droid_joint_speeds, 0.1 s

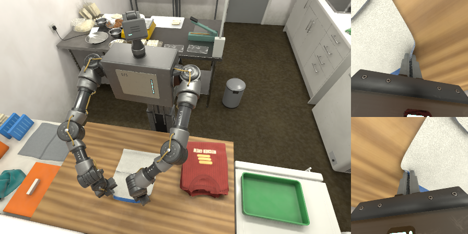R joints 70 5 -105 51 -64 -3 88, 575 -107 21, -2 4 -100, -76 65 4, 4. L joints 72 4 -109 56 -62 -1 100, 563 95 21, -2 -4 -100, 69 72 -5, 4. Torso joints 935. Base. Camera 771 368 1143, -58 -16 -79, -23 97 -3

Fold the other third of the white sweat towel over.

[0.07, 0.26, 0.11, 0.50, 0.02, -0.06, -0.04, 0.97, 0.06, 0.34, 0.14, 0.62, 0.15, -0.17, -0.02, 0.98, 0.001, 0.000, 0.000, 0.00]
